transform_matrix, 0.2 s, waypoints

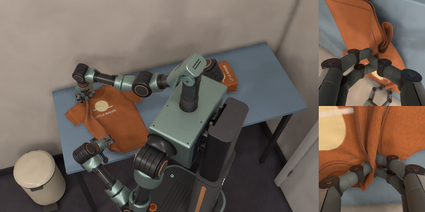R 662 -51 18, 7 0 -100, 63 77 5, 2, tips 0 -8 142, 12 11 145, -12 11 145. L 385 126 87, 6 -68 -73, 56 62 -54, 0, tips 0 4 143, 12 -8 145, -12 1 143. Base. Camera -224 696 1616, 28 -48 -84, -86 -51 1
right matrix: -0.772 0.632 0.070 0.662 0.634 0.774 0.002 -0.051 -0.053 0.046 -0.998 0.018; gripper: 0.002; thumb: 0.000 -0.008 0.142; index: 0.012 0.011 0.145; middle: -0.012 0.011 0.145
left matrix: -0.824 0.563 0.059 0.385 0.377 0.624 -0.684 0.126 -0.422 -0.542 -0.727 0.087; gripper: 0.000; thumb: 0.000 0.004 0.143; index: 0.012 -0.008 0.145; middle: -0.012 0.001 0.143
base: 0.000 0.000 0.000

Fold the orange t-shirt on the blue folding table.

right matrix: -0.767 0.639 0.055 0.662 0.640 0.769 -0.013 -0.051 -0.050 0.025 -0.998 0.028; gripper: 0.000; thumb: 0.000 0.009 0.133; index: 0.012 -0.004 0.139; middle: -0.012 -0.005 0.138
left matrix: -0.824 0.563 0.059 0.384 0.377 0.624 -0.685 0.125 -0.422 -0.542 -0.727 0.089; thumb: 0.000 -0.012 0.133; index: 0.012 0.010 0.137; middle: -0.012 0.009 0.138
